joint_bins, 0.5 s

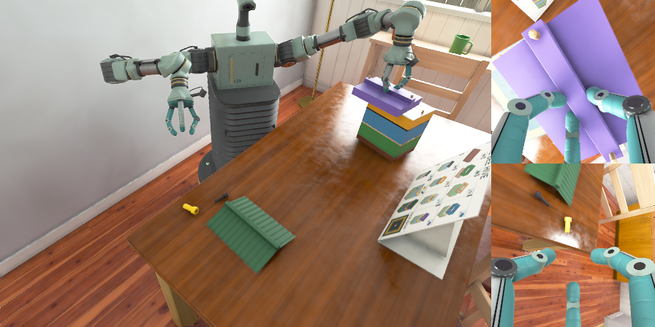R joints 107 70 -85 135 -149 100 -83, 504 -325 202, 76 -7 -64, 28 -87 42, 50, tips 0 -33 146, 28 17 146, -28 17 146. L joints 138 50 -119 67 -115 128 -100, 518 451 298, 14 2 -99, 38 -92 3, 25, tips 0 27 147, 14 -10 145, -15 -10 144. Torso joints 182. Base. Camera 1353 -324 807, -71 19 -68, 24 97 3

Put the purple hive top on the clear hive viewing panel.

128 128 128 128 128 128 128 90 128 128 128 128 128 128 128 128 128 126 133 107 79 129 127 61 18 128 128 127 128 128 128 129 128 127 128 128 128 128
